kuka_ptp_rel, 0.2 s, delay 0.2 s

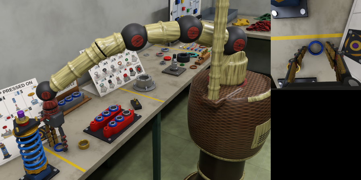R joints -64 70 11 40 0 58 139, 391 738 21, 0 0 -100, 97 25 0, 67. Torso joints 259. Base. Camera -576 1043 799, 69 -54 -48, -64 -77 -5

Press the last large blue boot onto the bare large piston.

GRIP(46.1)
